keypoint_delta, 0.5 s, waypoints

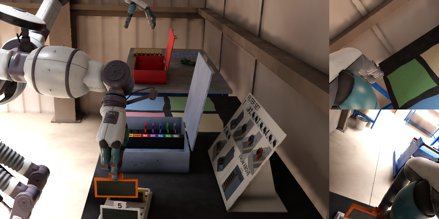R -115 483 856, 1 100 -5, -16 -5 -99, 0, tips 21 48 153, 25 68 155, 9 55 79. L -129 254 2051, 0 100 0, -100 0 -3, 119, tips 21 13 152, 30 -130 154, 6 -130 154. Base. Camera 1535, 1 34 94, 100 -3 0

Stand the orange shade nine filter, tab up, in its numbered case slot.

R502501701496500501519499504t502518494i503482493m500499500 L500500500499499499499499499 B500500500
